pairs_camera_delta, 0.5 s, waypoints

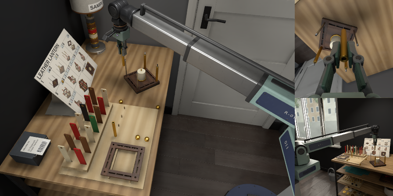R -127 -237 1119, -1 68 73, -77 -48 43, 13. Base. Camera 917, 1 -68 -74

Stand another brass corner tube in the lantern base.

position x=+3 y=-48 z=+51 rotation rx=+0.1 ry=-9.5 rz=-10.6 grip=-7
